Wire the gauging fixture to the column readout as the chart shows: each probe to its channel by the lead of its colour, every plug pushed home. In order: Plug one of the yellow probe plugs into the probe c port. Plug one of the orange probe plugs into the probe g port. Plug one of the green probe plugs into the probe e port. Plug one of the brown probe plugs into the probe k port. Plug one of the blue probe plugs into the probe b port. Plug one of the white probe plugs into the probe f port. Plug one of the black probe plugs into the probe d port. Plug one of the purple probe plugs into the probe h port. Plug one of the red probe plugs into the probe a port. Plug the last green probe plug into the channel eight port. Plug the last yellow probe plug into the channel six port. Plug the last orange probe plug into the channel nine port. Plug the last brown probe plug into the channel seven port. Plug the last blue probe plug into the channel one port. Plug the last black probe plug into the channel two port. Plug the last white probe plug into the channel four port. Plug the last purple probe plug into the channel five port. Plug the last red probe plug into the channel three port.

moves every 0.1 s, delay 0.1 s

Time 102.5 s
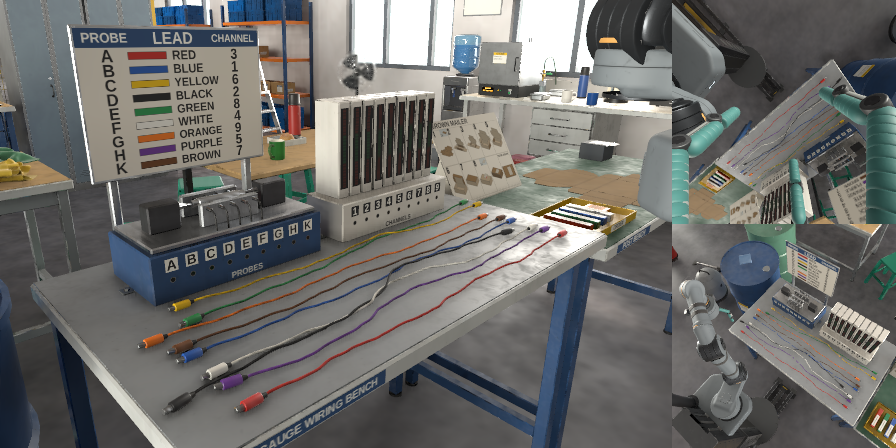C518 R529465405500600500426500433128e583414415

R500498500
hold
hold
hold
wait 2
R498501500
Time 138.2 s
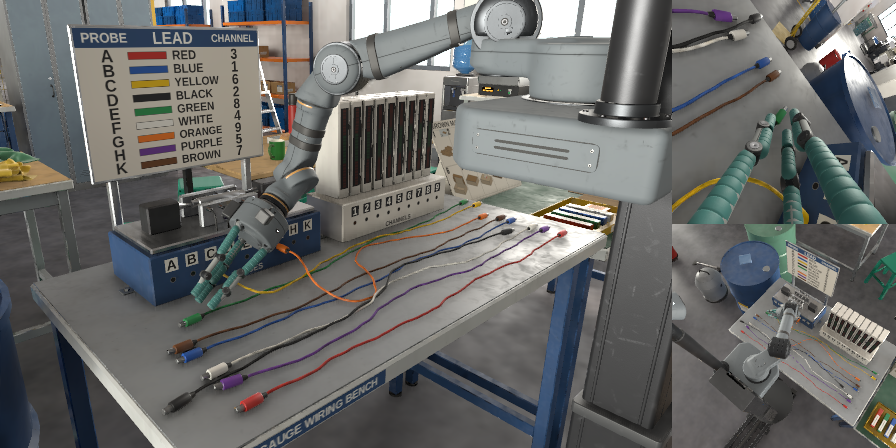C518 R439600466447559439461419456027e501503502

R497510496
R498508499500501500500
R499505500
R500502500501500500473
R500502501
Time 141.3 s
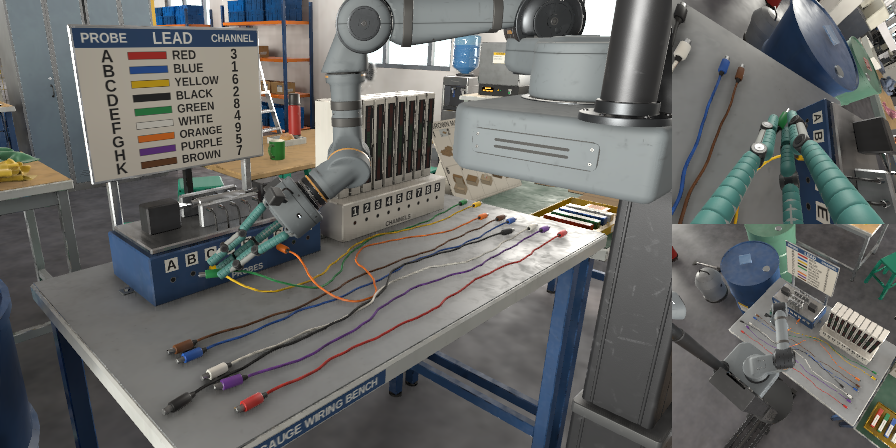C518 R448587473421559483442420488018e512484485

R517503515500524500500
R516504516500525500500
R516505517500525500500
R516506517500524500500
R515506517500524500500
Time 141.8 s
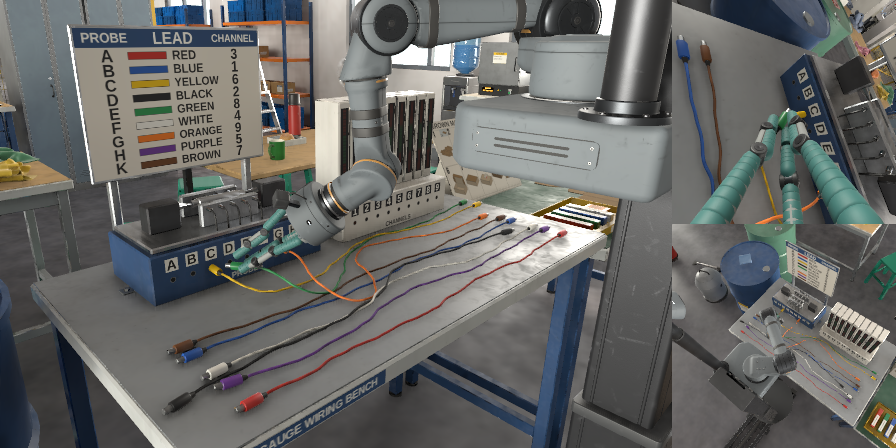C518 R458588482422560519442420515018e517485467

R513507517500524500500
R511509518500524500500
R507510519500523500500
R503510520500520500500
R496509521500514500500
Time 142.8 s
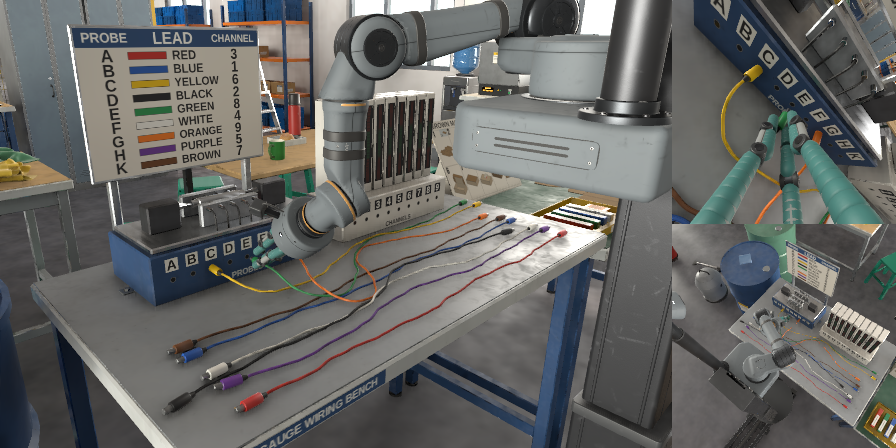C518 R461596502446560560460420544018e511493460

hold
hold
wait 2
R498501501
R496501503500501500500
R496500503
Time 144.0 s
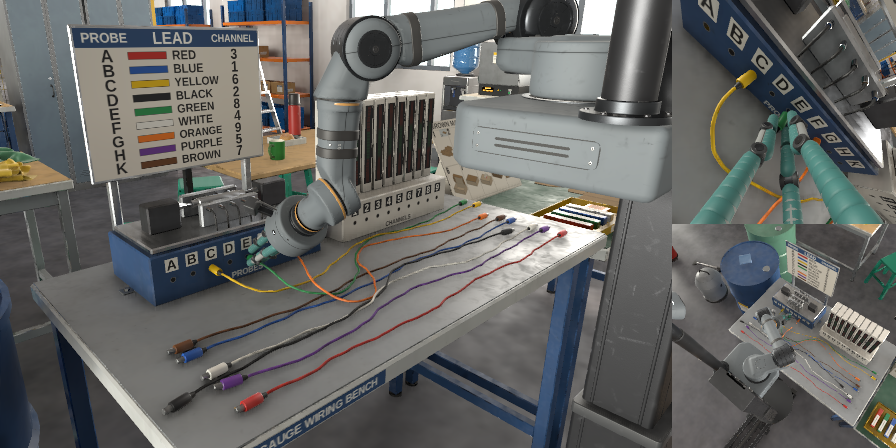C518 R458596505447560560460420545018e509493463

R492500508
R491500509
R492500508
R495500505
R498499502
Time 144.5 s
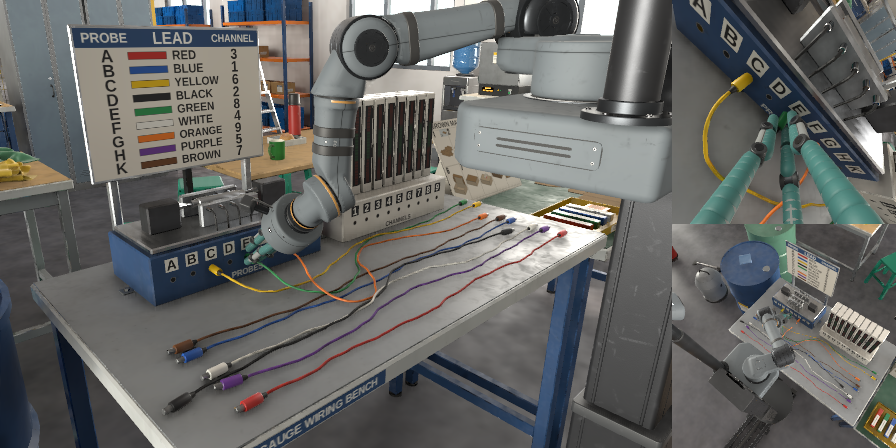C518 R457596506447561559459421545018e508493465

R501499498
R502500498
R502500498
hold
hold
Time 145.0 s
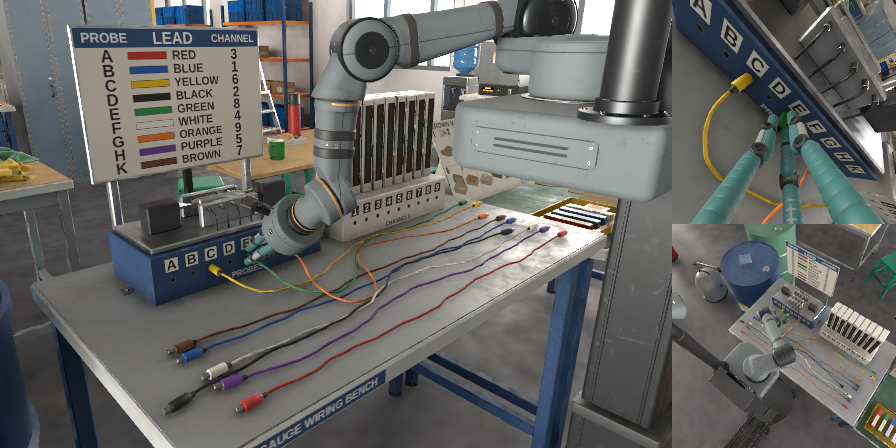C518 R457596506446560560460420544018e509494465

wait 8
R501499499
R500499500500500499515
R500500500500500500509
hold
R500500500
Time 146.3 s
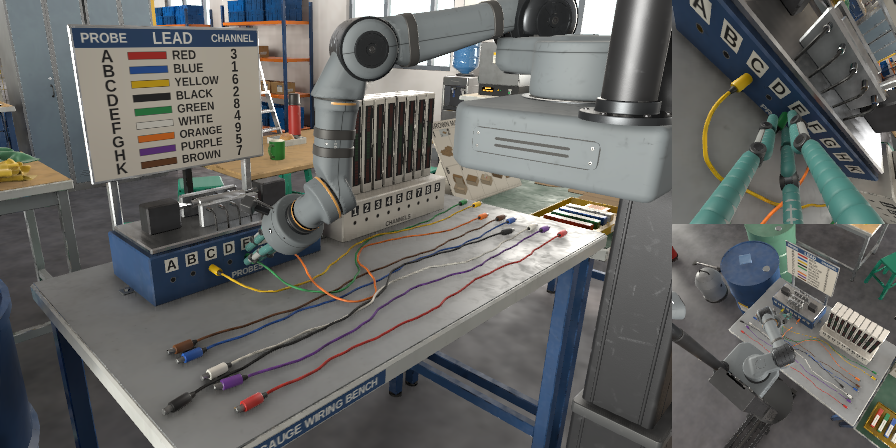C518 R457596506447560560460420544022e509493465

R501498499
R506493494
R510487487500499500500
R513482481500493500500
R512480477500487500500
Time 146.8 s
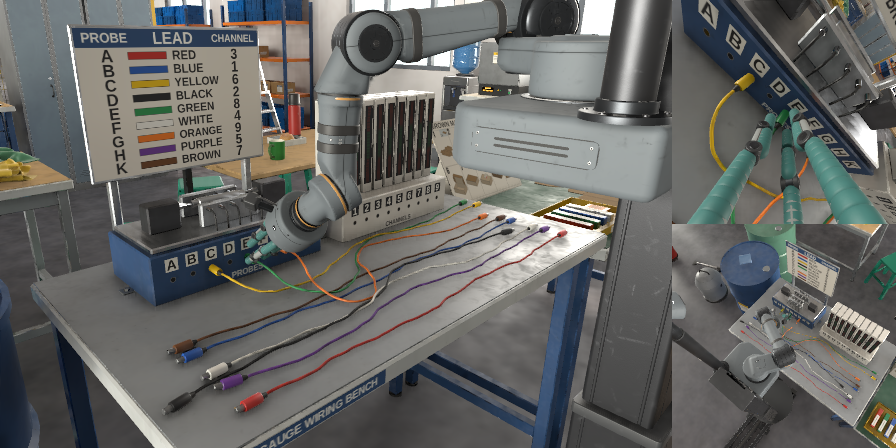C518 R459593504446560559460420544027e510490462

R509482477500481500500
R504487478500478500500
R501492479500477500500
R499494478500476500500
R498496478500476500500
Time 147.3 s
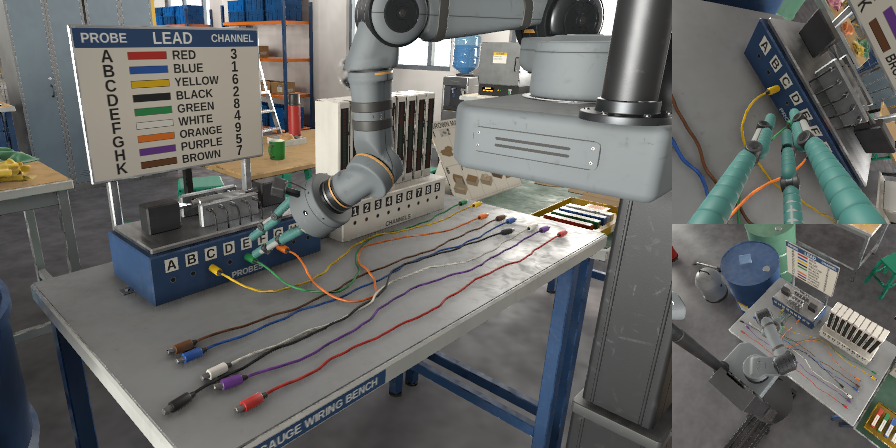C518 R463584491429559537447420528027e519481464

R497497478499476500500
R496499478499476500500
R495500478500475500500
R495502477500475500500
R494502476499476500500
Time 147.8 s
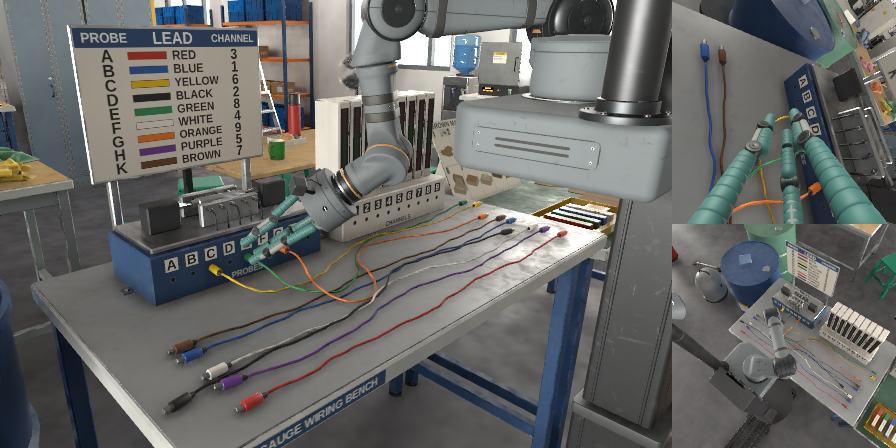C518 R461583479420559503441420502027e520479476

R492504476499476500500
R491506475499475500500
R490508474500475500500
R489510473500476500500
R488513472500478500500
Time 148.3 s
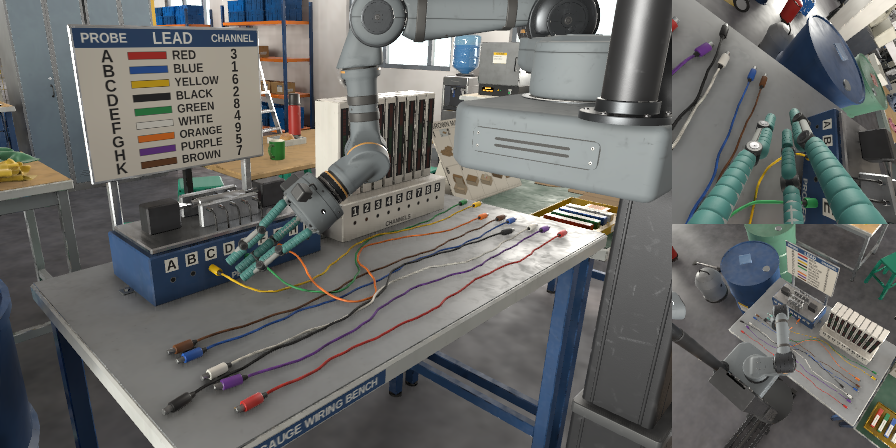C518 R457585465426559467446419476027e515482488

R487516472500480500500
R486518475500486500500
R486519479500493500500
R488516485
R492512491
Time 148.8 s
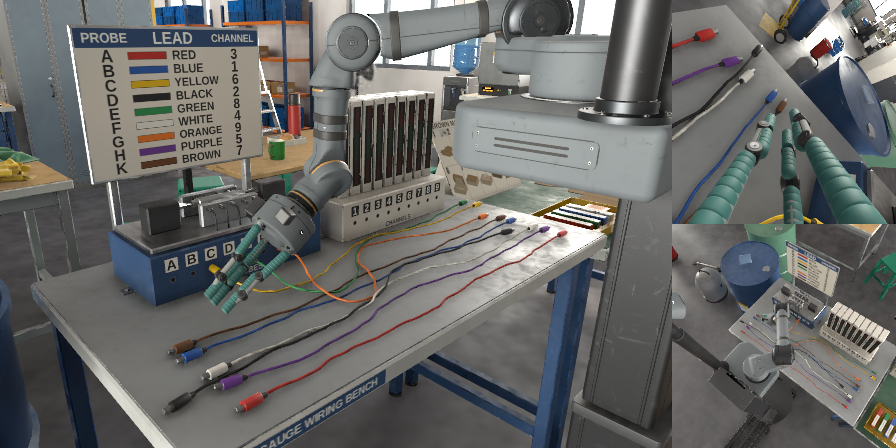C518 R449594451439559446456419461027e506492489

R496506496
R499502499500500500500
hold
hold
R494502497
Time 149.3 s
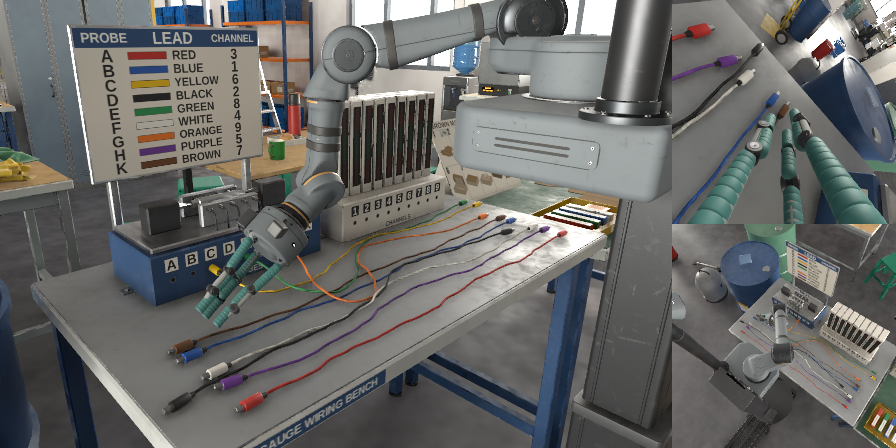C518 R447598448440559446456419461027e504496487

R487505493
R484509490
R484512489
R486512491
R491512494501501501500
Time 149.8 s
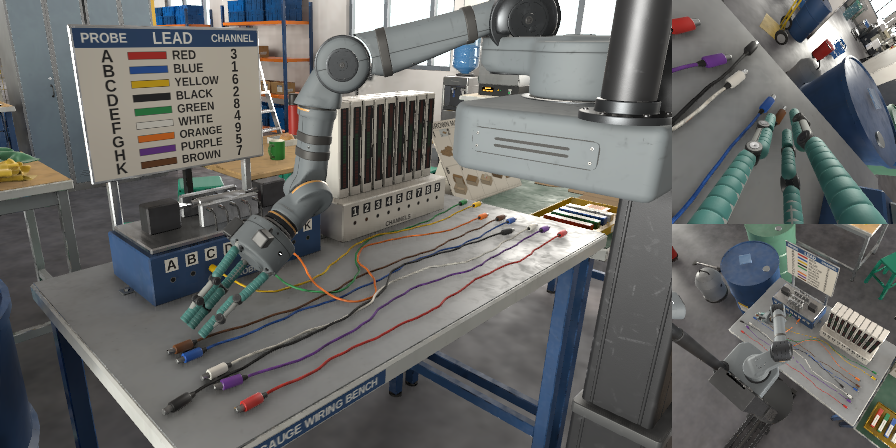C518 R441601444440559446456419461027e501500483

R496510497
R498508499
R499505500
R499505500500500499473
hold
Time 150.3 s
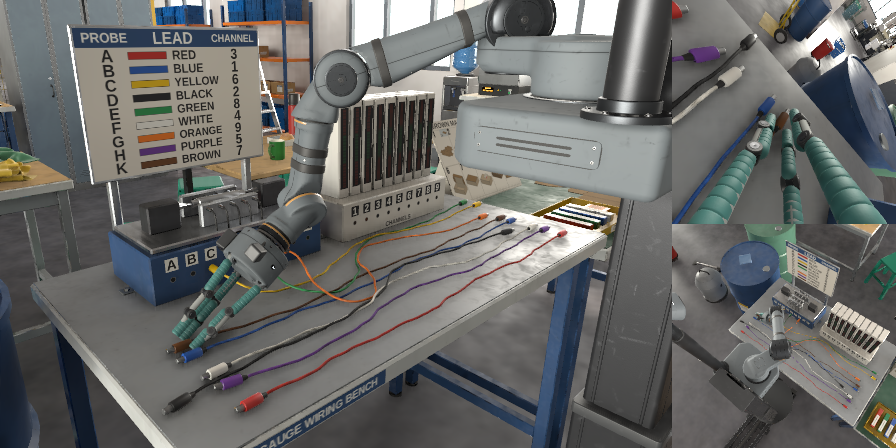C518 R439605443439558446457419461027e500505481

hold
R500505500501501500500
hold
hold
R498502501
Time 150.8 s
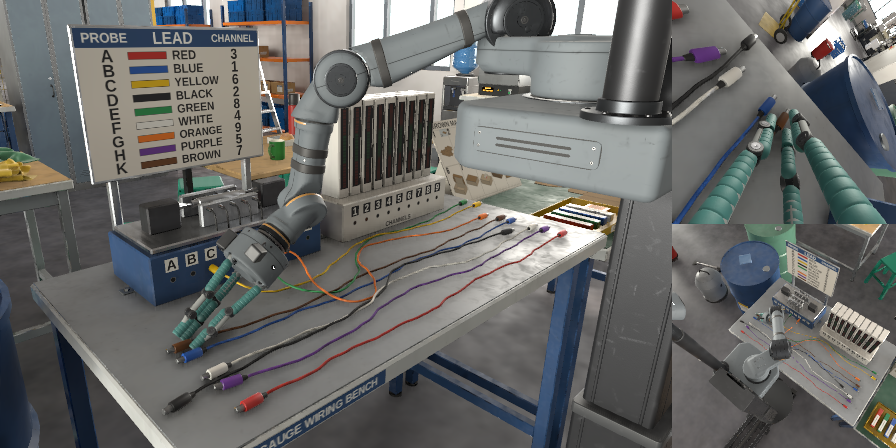C518 R439605442439558446457419461022e500505481

R498495502
R498486501
R500477499
R501476498
R500485500
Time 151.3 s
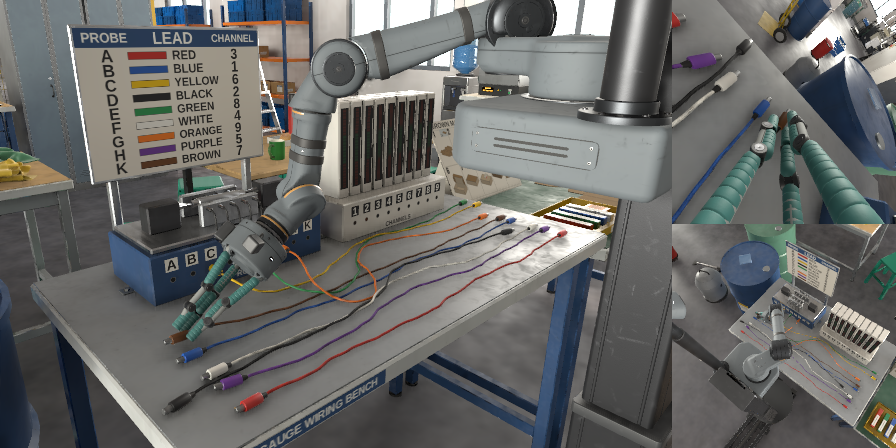C518 R438600443439559447456419461018e500499481

hold
hold
hold
hold
hold
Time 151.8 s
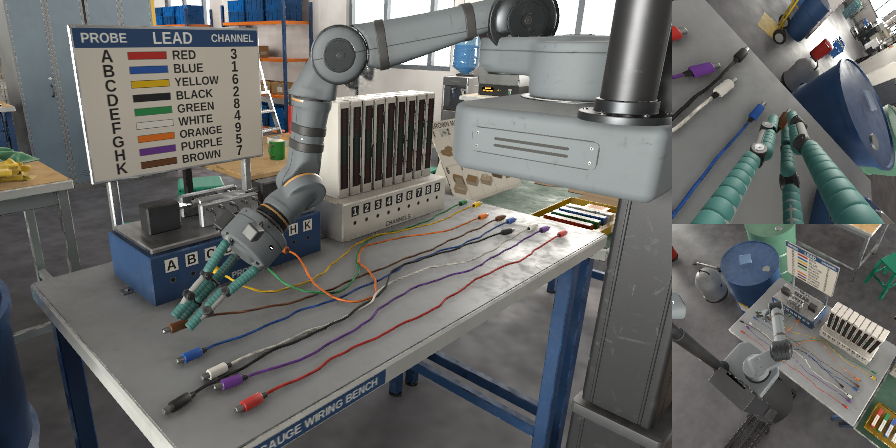C518 R438596443439559447456419461018e500496481

R501494503500503500500
R504488507500506500500
R510486514500511500500
R516487522499516500500
R523489529499519500500
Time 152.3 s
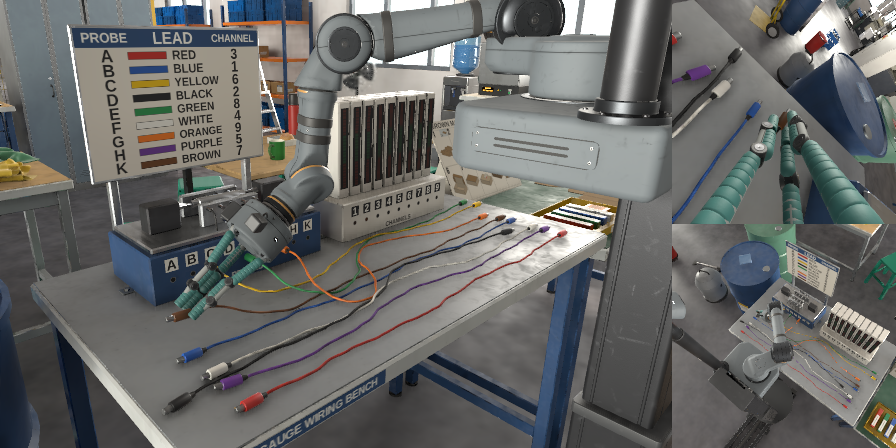C518 R440592446434559453452419465018e503491480

R527492534500521500500
R530495537500522500500
R532497538500522500500
R534499540500523500500
R534500542500523500500
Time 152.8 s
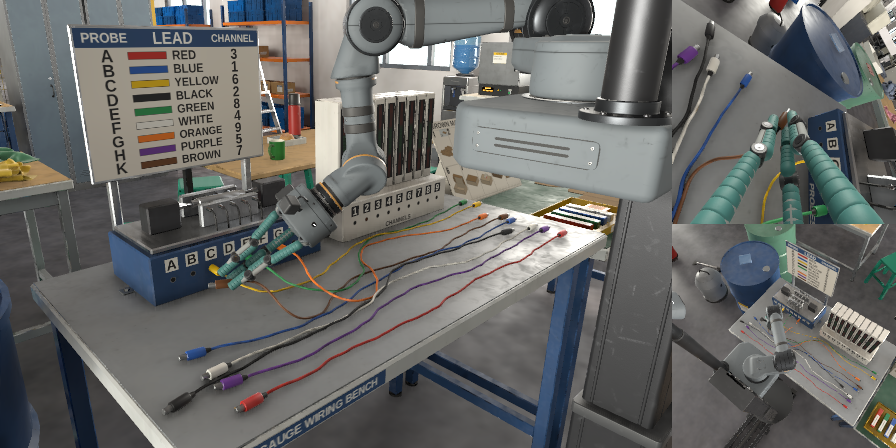C518 R455588465421559481442419487018e514484478

R535501543500523500500e524502495
R535503543500523500500
R535504543500522500500
R534505544500523500500
R533506544500523500500
